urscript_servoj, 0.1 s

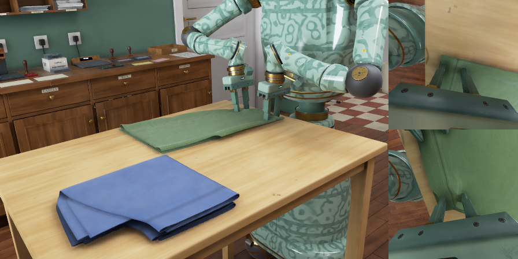R joints 57 41 -93 131 -160 93 -28, 274 -102 19, -1 18 -98, 100 2 0, 37. L joints 42 24 -79 124 82 -123 42, 262 38 17, 0 -9 -100, 100 2 0, 38. Torso joints 321. Base. Camera 1154 877 406, -53 -78 -34, -82 57 -5
servoj([0.9914, 0.7207, -1.6178, 2.2794, -2.7965, 1.6242, -0.4902]) # right
rq_move(168) # right
servoj([0.7247, 0.4130, -1.3823, 2.1688, 1.4280, -2.1463, 0.7366]) # left
rq_move(167) # left
set_torso([0.321])
set_base([0.000, 0.000, 0.0000])

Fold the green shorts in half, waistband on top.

servoj([0.9880, 0.7169, -1.6197, 2.2695, -2.8118, 1.6214, -0.4830]) # right
rq_move(178) # right
servoj([0.7217, 0.4143, -1.3788, 2.1607, 1.4159, -2.1362, 0.7235]) # left
rq_move(178) # left
set_base([0.000, 0.000, 0.0004])
